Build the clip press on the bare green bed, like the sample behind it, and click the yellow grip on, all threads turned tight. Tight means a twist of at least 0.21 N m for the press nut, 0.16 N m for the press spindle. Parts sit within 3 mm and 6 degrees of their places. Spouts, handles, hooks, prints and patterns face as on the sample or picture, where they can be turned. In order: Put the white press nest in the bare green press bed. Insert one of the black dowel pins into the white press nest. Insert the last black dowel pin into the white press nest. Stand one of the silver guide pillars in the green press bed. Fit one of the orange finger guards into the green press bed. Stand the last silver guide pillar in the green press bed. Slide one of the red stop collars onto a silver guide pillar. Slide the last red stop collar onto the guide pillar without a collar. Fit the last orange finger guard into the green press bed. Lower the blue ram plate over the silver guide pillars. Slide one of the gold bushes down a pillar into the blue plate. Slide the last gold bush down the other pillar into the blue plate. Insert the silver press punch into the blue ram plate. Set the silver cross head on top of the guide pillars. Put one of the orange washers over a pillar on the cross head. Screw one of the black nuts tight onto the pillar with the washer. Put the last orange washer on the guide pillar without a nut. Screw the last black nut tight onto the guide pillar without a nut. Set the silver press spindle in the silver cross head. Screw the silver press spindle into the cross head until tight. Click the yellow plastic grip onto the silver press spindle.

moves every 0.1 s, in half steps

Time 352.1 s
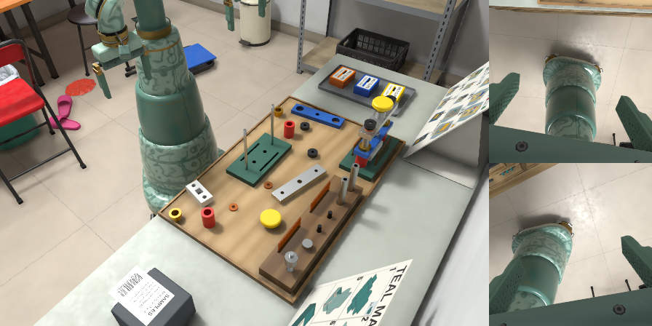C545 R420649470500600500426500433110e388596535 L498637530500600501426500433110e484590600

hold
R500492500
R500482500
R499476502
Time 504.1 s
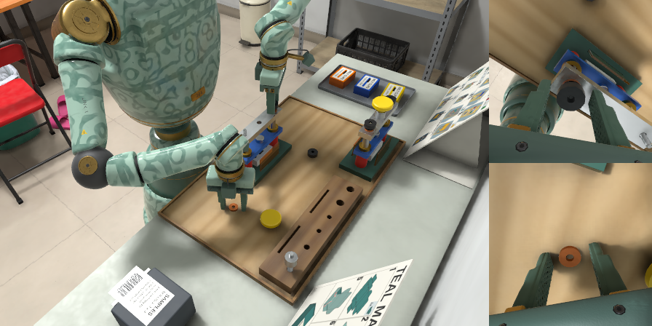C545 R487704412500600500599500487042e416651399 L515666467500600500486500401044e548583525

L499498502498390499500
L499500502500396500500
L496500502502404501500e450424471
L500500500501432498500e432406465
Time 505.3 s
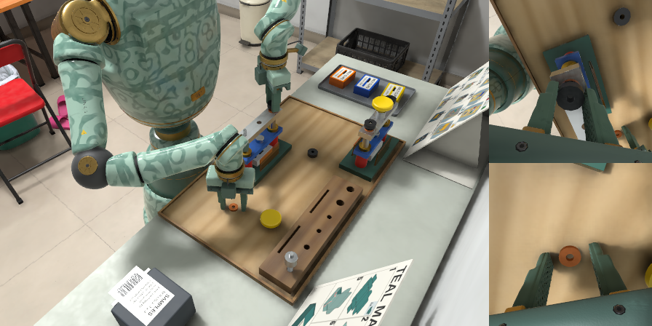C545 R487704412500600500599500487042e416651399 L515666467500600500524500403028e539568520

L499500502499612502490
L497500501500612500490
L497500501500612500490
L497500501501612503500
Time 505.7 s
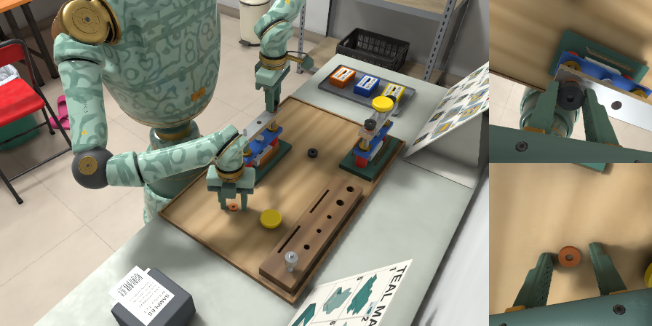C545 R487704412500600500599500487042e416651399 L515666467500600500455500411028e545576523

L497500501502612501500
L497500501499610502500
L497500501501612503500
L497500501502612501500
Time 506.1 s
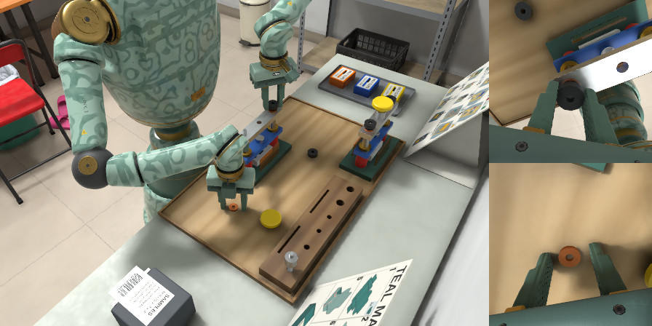C545 R487704412500600500599500487042e416651399 L515666467500600500402500482028e548585525

L497500501500610500500
L497500501501612503500
L497500501502612501500
L499500502500612500500
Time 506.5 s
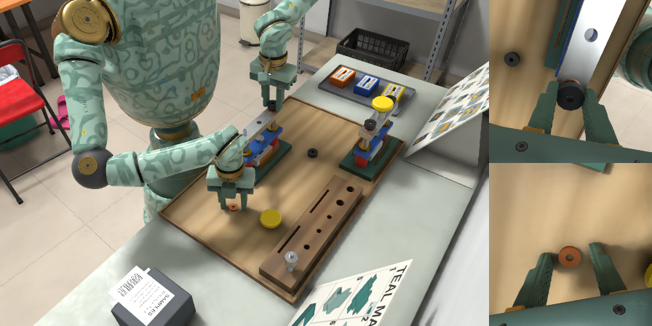C545 R487704412500600500599500487042e416651399 L514666467501600500420500560028e550592527

L499500502501612503500
L499500502502612501500
L499500502500612500500
L499500502502612501500
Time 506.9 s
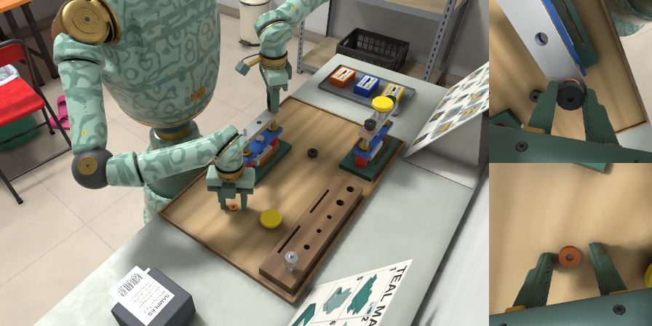C545 R487704412500600500599500487042e416651399 L514666467500600500489500599028e552600528

L499500502502612501500
L500500500500612500500
L500500500502610501500
L500500500502612501500
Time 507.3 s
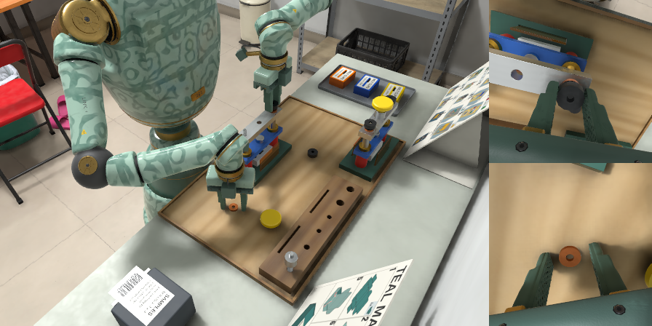C545 R487704412500600500599500487042e416651399 L514666467500600500565500576028e552607529

L500502500500612500500
L500502500500612500500
L500502500500612500500
L500502500500610500500e494542501
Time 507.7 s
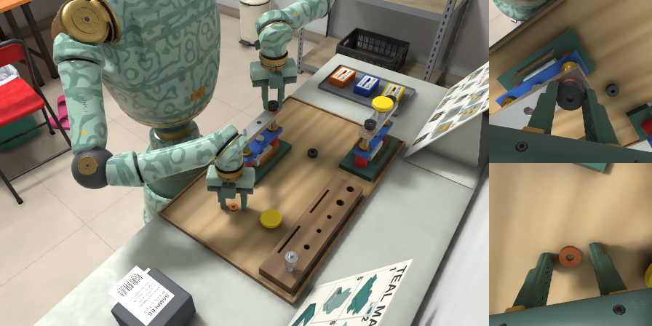C545 R487704412500600500599500487042e416651399 L514666467500600500600500504028e551614529

L500502500500610500500
L500502500500612500500
L500502500500612500500
L500502500500612500500
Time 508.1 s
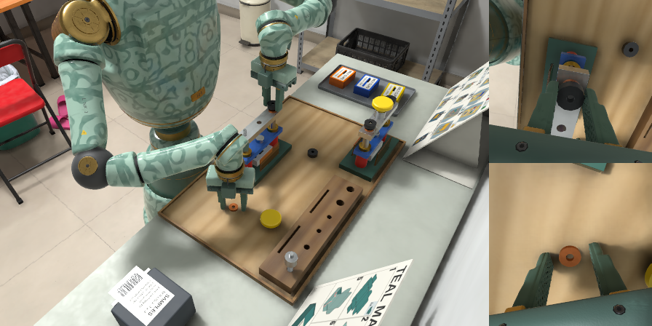C545 R487704412500600500599500487042e416652399 L515666467500600500571500430028e550622529

L500502500500610500500e486540500
L500502500500598500500e482548498
L501500503500584500500e464582493
L502502501500570500500e452594489
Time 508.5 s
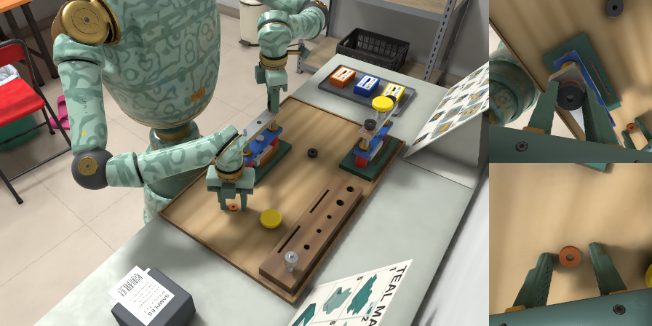C545 R487704412500600500599500487042e416652399 L515666467500600501518501402028e546633529

R499498502499500502500 L500502500500542500500
hold
L501502498500502500500
hold
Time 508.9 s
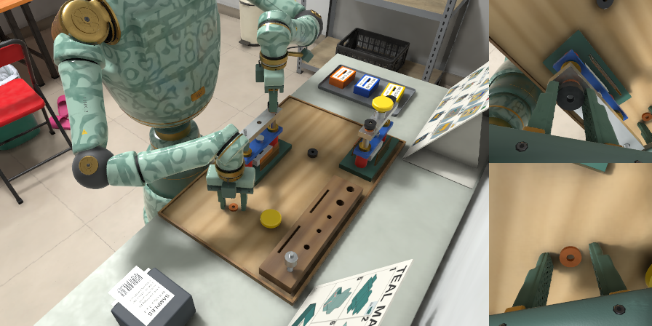C545 R487704412500600499599500487042e416651399 L515666467500600501498501400028e542639528

hold
L500502500498454499516e502498504
L500502500498408499500
L499500502499388502500
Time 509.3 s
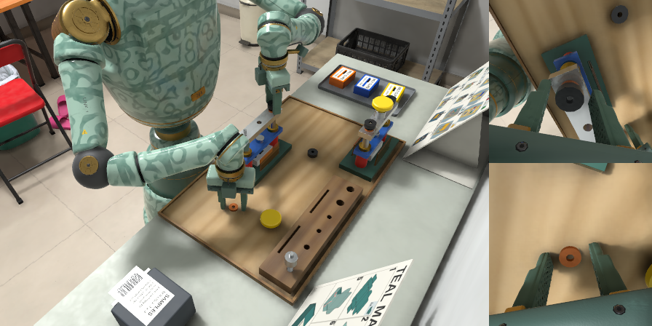C545 R487704412500600499599500487042e416651399 L515667467500600500539500408044e543638528

L499498502499388502500
L499498502500388500500
L498498499500388500500
L498498499500390500500
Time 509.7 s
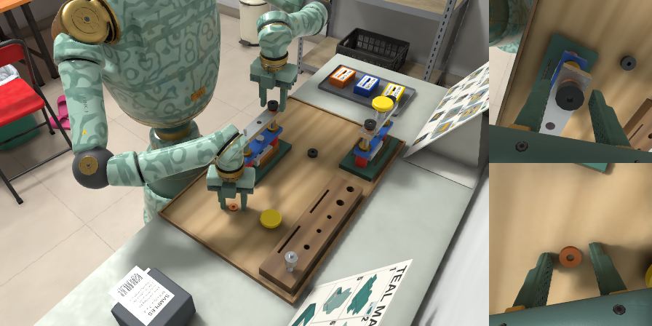C545 R487704412500600499599500487042e416651399 L515667467500600500590500457044e547629529

L499498502500390500500
L499498502500388500500
L499498502500388500500e511468502
L500498500500388500500
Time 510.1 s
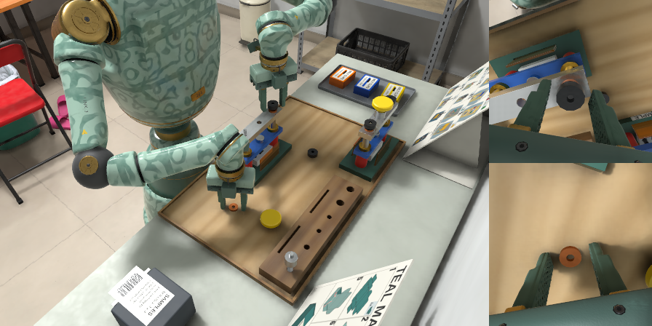C545 R487704412500600499599500487042e416651399 L515666467500600501593500537044e550621529

L498498499498390499500
L498498499498390499500
L499500502500390500500
L499500502500388500500e504470498
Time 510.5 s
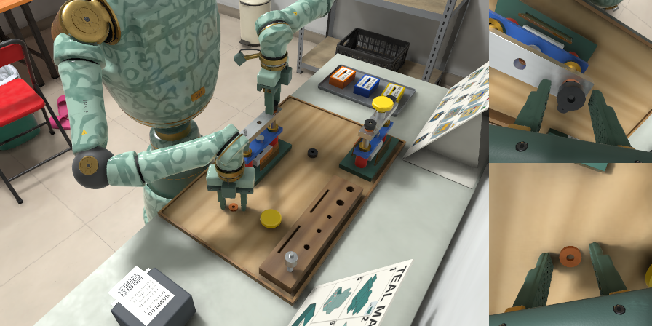C545 R487704412500600499599500487042e416651399 L515666467500600500528500596044e551613529

L499498502500388500500
L497498501500388500500
L498498499500388500500
L500500500500390500500
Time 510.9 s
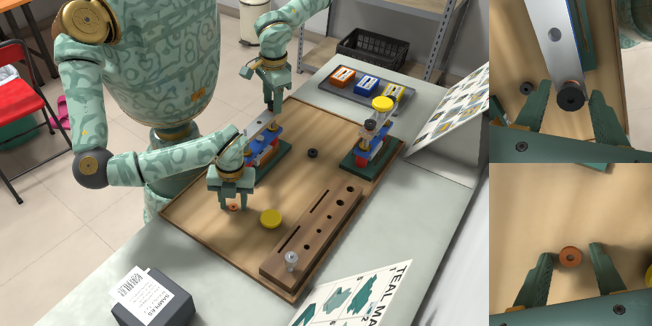C545 R487704412500600499599500487042e416651399 L514666467500600500457500590044e552606528

L499498502500390500500e499472497
L499498502500388500500
L497498501500388500500
L500498500500388500500
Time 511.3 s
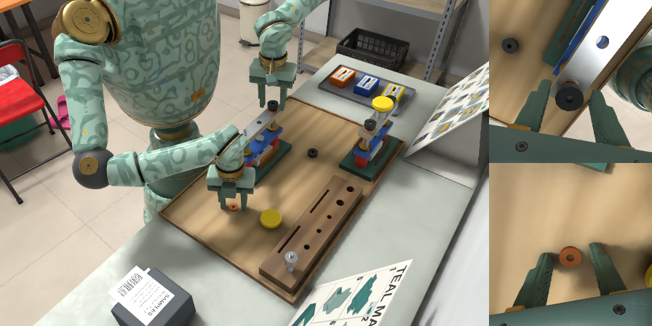C545 R487704412500600499599500487042e416651399 L514666467500600501405500530044e551599527

L500498500500390500500
L500500500500390500500
L499500502498388499500
L499498502498388499500e492468494
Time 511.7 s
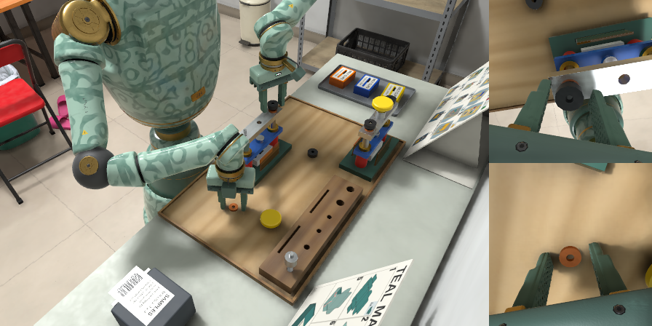C545 R487704412500600499599500487042e416651399 L514666467500600500413500451044e550591526

L500498500500388500500
L500498500500390500500
R500500500 L500498500500390500500
L499498502500388500500
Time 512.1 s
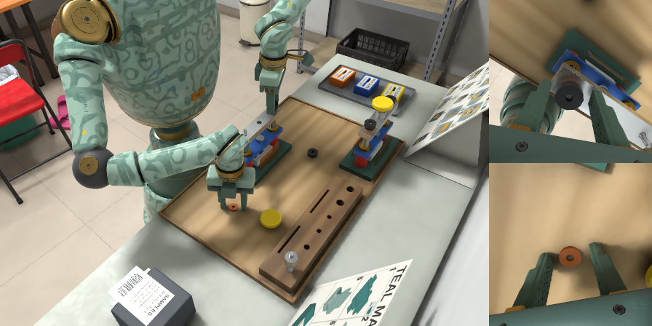C545 R487704412499600499599500487042e416651399 L515666467500600501476501403044e548583524

L501498503500390500500
L499498502500398500500
L496500502500404500500e450422471
L500500500500430500500e431406463
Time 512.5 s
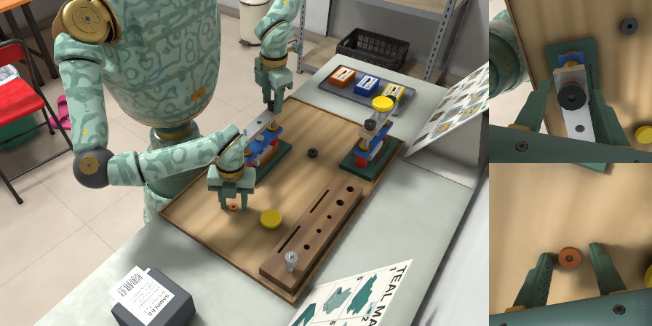C545 R487704412499600499599500487042e416651399 L514666467500600501556501417044e542572521

L503496499499466497500
hold
hold
hold
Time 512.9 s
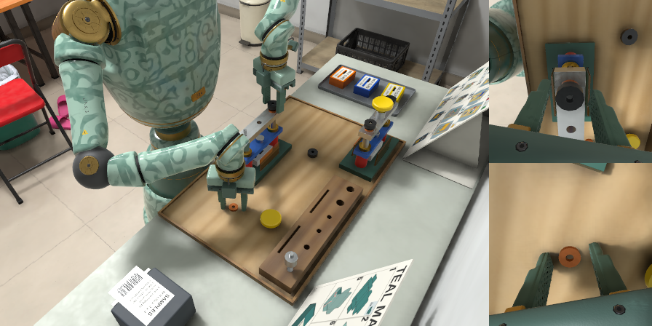C545 R487704412500600499599500487042e416651399 L515666467500600500562500422044e536565518

hold
L498500499500546500460
L499500502500592500460
L501500503499612502467
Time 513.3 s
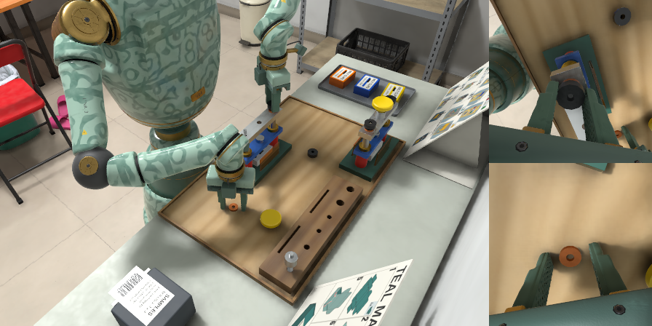C545 R487704412500600499599500487042e416651399 L514666467500600500525500403028e539568520

L500500500499612502500
L500500500500612500500
L500500500500612500500
L500500500502612501500
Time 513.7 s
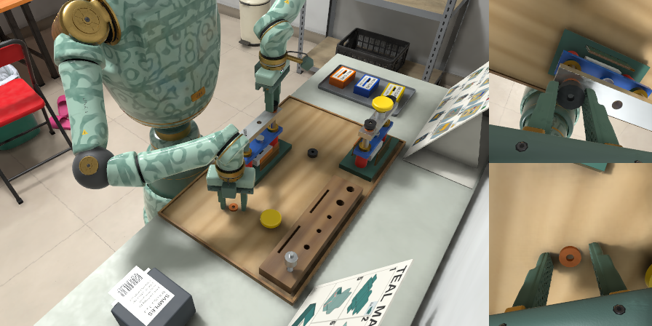C545 R487704412500600499599500487042e416651399 L514666467500600500446500416028e545576523

L498500499502612501500
L498500499499612502500
L498500499499612502500
L498500499499610502500
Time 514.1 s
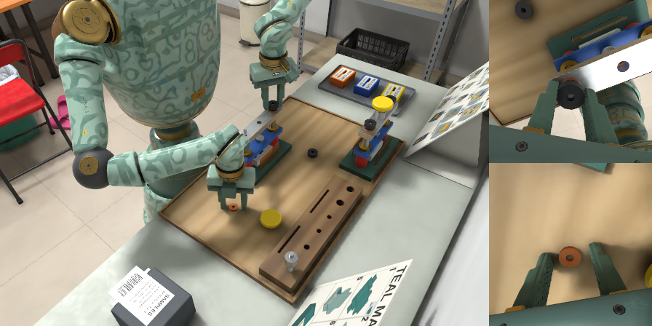C545 R487704412500600499599500487042e416651399 L515666467501600500402501482028e548585525

L497500498501612503500
L497500498501612503500
L497502498501612503500
L497502498501612503500
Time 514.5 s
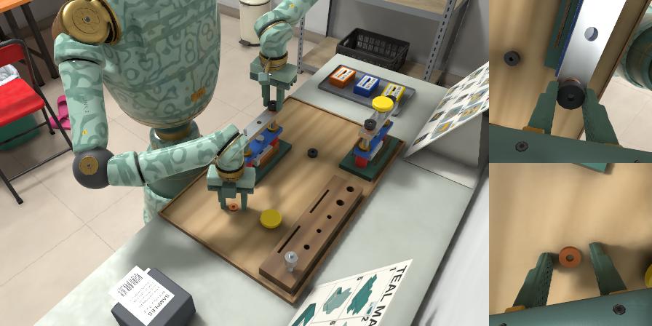C545 R487704412500600499599500487042e416651399 L515666467501600500420500560028e551592527

L497502498501612503500
L497502498501612503500
L496502499501612503500
L496502499502612501500
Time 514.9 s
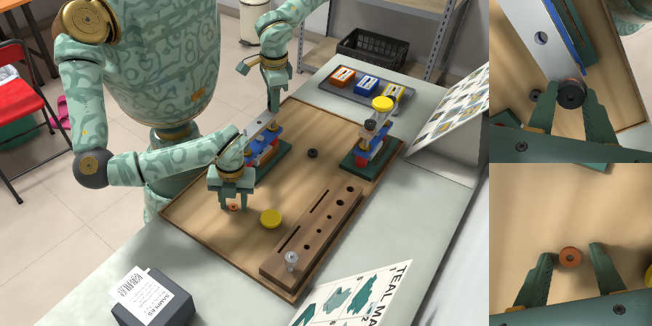C545 R487704412500600499599500487042e416651399 L515666467501600500489500599028e552600528

L497502501502612501500
L497502501502612501500
L497502501502612501500
L497502501502612501500
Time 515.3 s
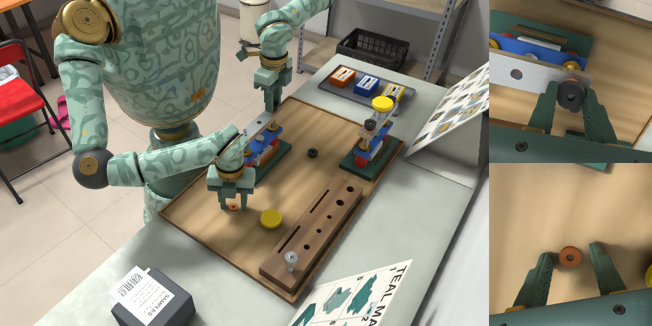C545 R487704412500600499599500487042e416651399 L515666467500600500565500576028e552607529

L497502501502612501500
L497502501502612501500
L499502502500612500500
L499502502500612500500e493542503
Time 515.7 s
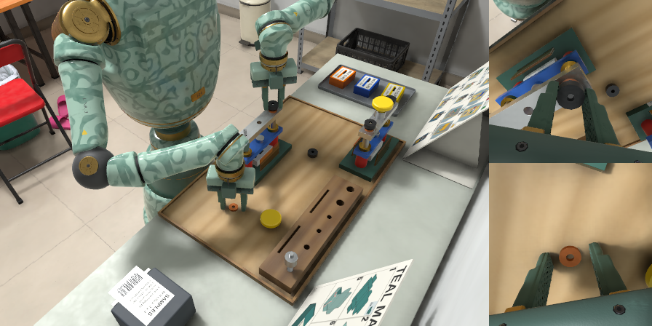C545 R487704412500600499599500487042e416651399 L515666467500600500600500504028e551614529

L499502502500612500500
L499502502500610500500
L501502503500610500500
L501502503500612500500
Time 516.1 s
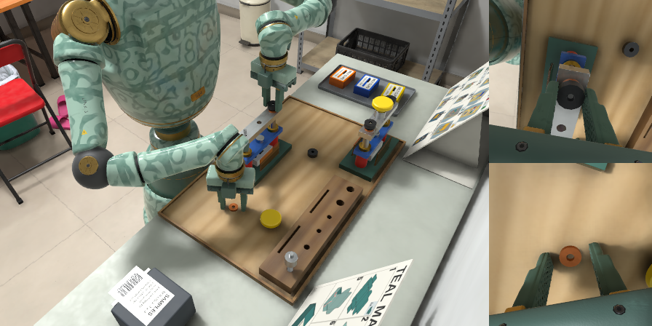C545 R487704412500600500599500487042e416651399 L514666467500600500571500430028e550622529

L502502501500610500500e487540498
L502502501500596500500e482550498
L501502503501584498500e462584492
L503502502501570498500
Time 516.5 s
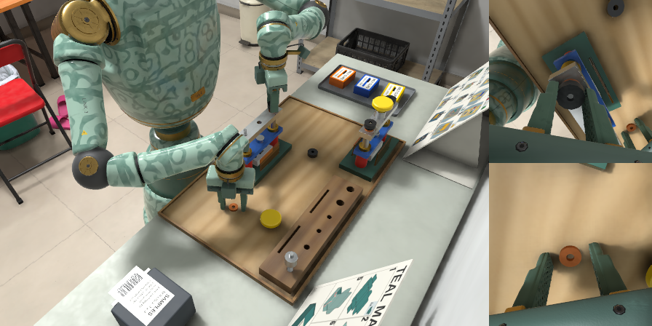C545 R487704412500600500599500487042e416651399 L514667467500600501511501401028e546633529

L503502499500544500500
hold
hold
hold
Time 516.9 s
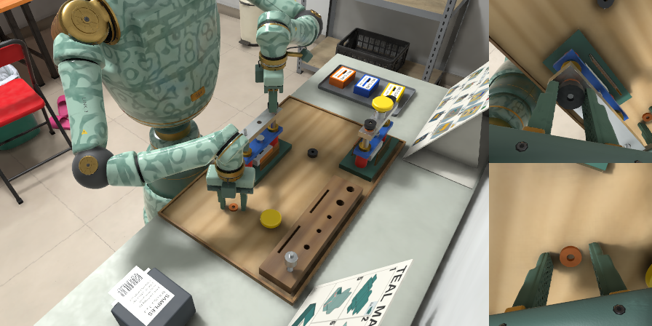C545 R487704412500600499599500487042e416651399 L514667468500600501499501400028e542639528

L503502499497456501516e501502503
L502502501497410501500
L499500502499390502500
L497498501500388500500
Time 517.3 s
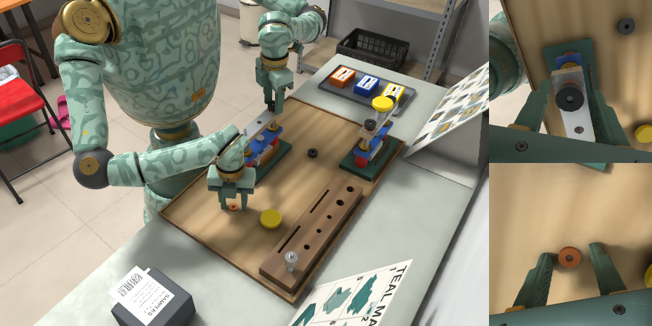C545 R487704412500600499599500487042e416651399 L515667468500600500548500412044e544637529

L497498501500390500500
L497498501500390500500
L500498500500392500500
L500498500500392500500
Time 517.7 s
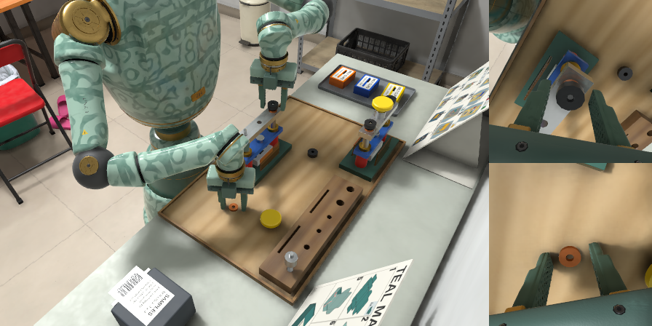C545 R487704412500600499599500487042e416651399 L515667467500600501597500474044e548627529

L497498501498390499500
L497498501498390499500e509470501
L500498500499392502500
L500500500499392502500
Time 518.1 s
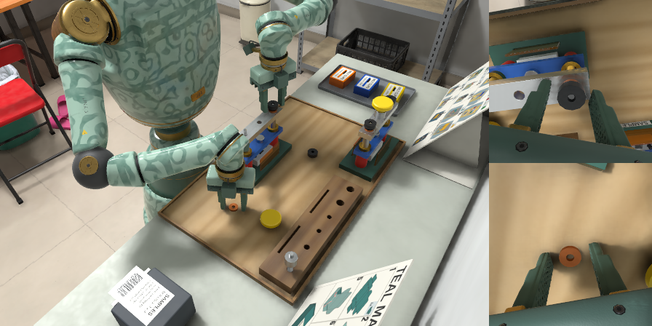C545 R487704412500600499599500487042e416651399 L515667467500600500580500560044e550620529

L499500502500390500500
L497498501500390500500
L498498499500392500500e504470498
L500498500500392500500
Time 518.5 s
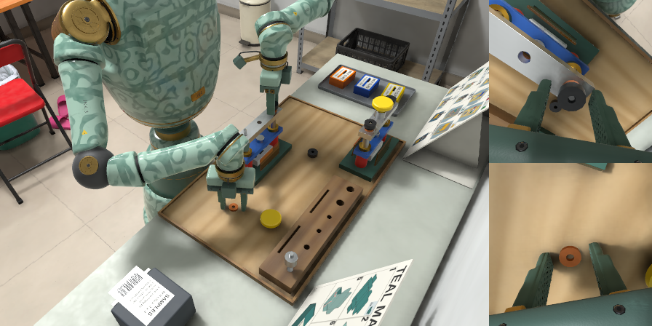C545 R487704412500600499599500487042e416651399 L514667467500600500522500598044e551613529

L499498502500390500500
L499498502500390500500
L497500501500390500500
L498500499500390500500e499472494
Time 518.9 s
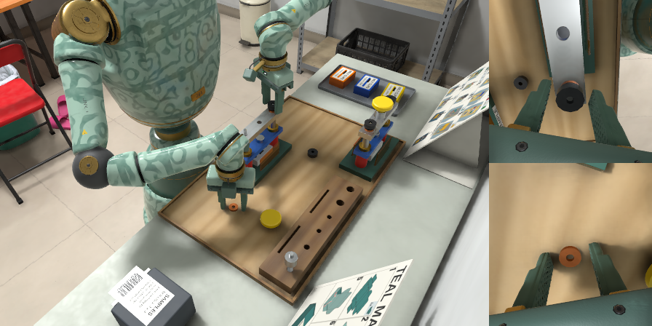C545 R487704412500600499599500487042e416651399 L514667467500600500436500577044e552605528

L500498500500390500500
L500498500500392500500
L499498502500392500500
L499498502500390500500
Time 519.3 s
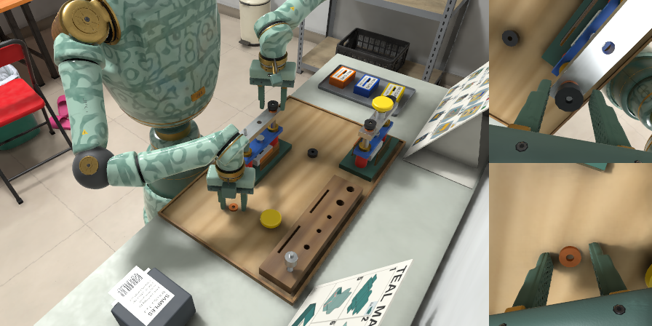C545 R487704412500600499599500487042e416651399 L514667467500600500400500508044e551598527

L499498502500390500500
L500498500500390500500e495470497
L500498500500390500500
L502500501500390500500
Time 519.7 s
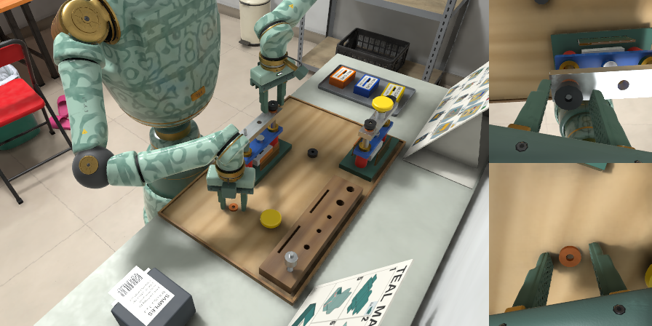C545 R487704412500600499599500487042e416651399 L514666467500600501419500441044e550591526

L502500501500390500500
L500498500498392499500
L499498502498390499500
L499498502500392500500
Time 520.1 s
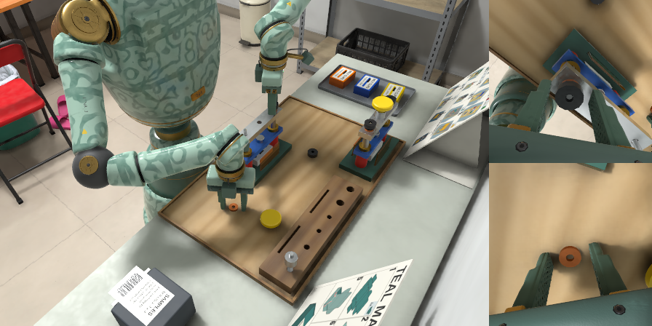C545 R487704412500600499599500487042e416651399 L515666467500600500497500400044e548583525

L499498502500402500500
L499498502500410500500
L499498502500430500500e466442482
L500498500500464500500
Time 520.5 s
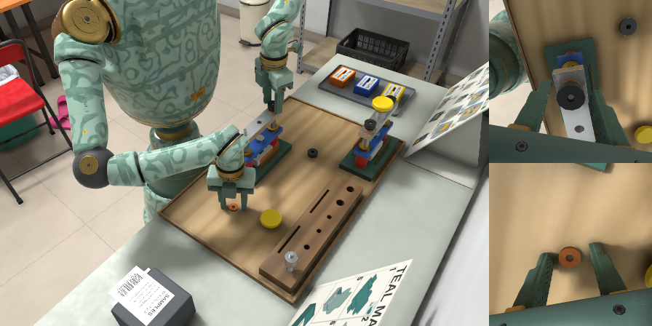C545 R487704412499600499599500487042e416651399 L515666467500600500549500413044e543574522

hold
hold
hold
L499500502
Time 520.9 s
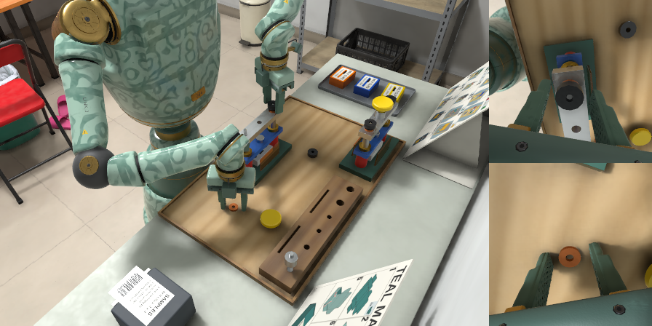C545 R487704412500600499599500487042e416651399 L515666467500600500553500415044e541571521

L497500501500504500460
L499500502500540500460
L500500500500584500472
L500500500500608500500
